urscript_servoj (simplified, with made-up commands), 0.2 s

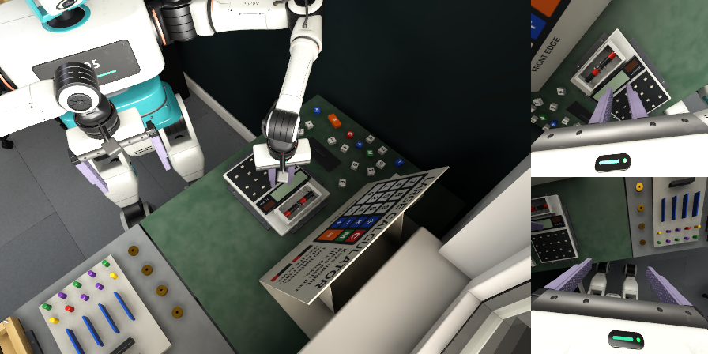R joints 110 13 -86 97 -69 96 -93, 373 8 254, 0 0 -100, 0 -100 0, 128. L joints 103 60 -112 102 -83 83 23, 432 334 84, -9 2 -100, -29 -96 1, 32. Torso joints 294. Base. Camera 874 121 905, -49 19 -85, 41 91 -3
right: servoj([1.9239, 0.2187, -1.4939, 1.7013, -1.2063, 1.6709, -1.6263])
right: rq_move(0)
left: servoj([1.8031, 1.0514, -1.9556, 1.7762, -1.4509, 1.4571, 0.3976])
left: rq_move(192)
set_torso([0.294])
set_base([0.000, 0.000, 0.0000])

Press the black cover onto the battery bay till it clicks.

right: servoj([1.9244, 0.2177, -1.4943, 1.7012, -1.2066, 1.6717, -1.6256])
left: servoj([1.8136, 1.2031, -1.9639, 1.7575, -1.4585, 1.5196, 0.4278])
set_base([0.000, 0.000, 0.0002])
